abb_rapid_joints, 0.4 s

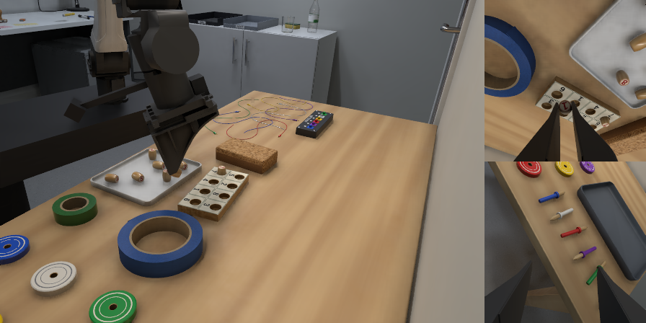R joints -54 13 139 32 39 52, 310 -379 76, 60 49 -63, 80 -43 43, 75. L joints 24 24 98 50 107 80, 425 148 74, 24 21 -95, -83 54 -9, 15. Camera 819 -193 347, -53 71 -46, 79 62 4
T_ROB_R: MoveAbsJ [-53.7,13.4,138.7,31.6,38.9,51.9], vmax, fine, tool0;
T_ROB_R: g_MoveTo 75.0;
T_ROB_L: MoveAbsJ [23.8,24.1,97.9,49.8,107.0,80.3], vmax, fine, tool0;
T_ROB_L: g_MoveTo 14.6;

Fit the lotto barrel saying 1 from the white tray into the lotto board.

T_ROB_L: MoveAbsJ [13.7,30.2,88.9,55.8,91.2,74.2], vmax, fine, tool0;
T_ROB_L: g_MoveTo 12.3;
